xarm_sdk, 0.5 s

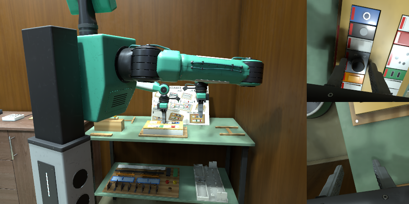R 582 -307 158, -1 0 -100, 94 35 -1, 56. L 625 -55 72, 0 0 -100, -94 -35 0, 42. Base. Camera -572 -627 459, 86 47 -20, 47 -88 -2
right.set_servo_cartesian([582.4, -307.2, 157.5, -179.5, -0.3, 110.4])
right.set_gripper_position(432)
left.set_servo_cartesian([625.3, -55.4, 72.4, -179.8, 0.0, -69.8])
left.set_gripper_position(325)
base.move(0.0, 0.0, 0.0)

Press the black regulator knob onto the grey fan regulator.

right.set_servo_cartesian([582.4, -307.3, 157.2, -179.5, -0.2, 110.4])
left.set_servo_cartesian([623.5, -52.0, 98.1, -179.8, 0.1, -69.9])
